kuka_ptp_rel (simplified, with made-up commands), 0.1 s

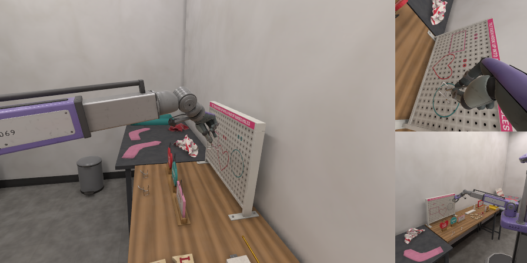R joints 7 98 164 20 -51 -69, 838 -51 314, 43 -32 -84, 69 72 7, 12, tips 23 45 120, 22 61 122, 4 83 123, -8 25 75, -17 29 66. Torso joints 694. Base. Camera 344 -616 567, 57 77 -29, 81 -58 6

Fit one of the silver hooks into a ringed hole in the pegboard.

PTP_REL {A1 0.91, A2 0.23, A3 16.5, A4 3.66, A5 -1.93, A6 -5.19}
GRIP(0.0)
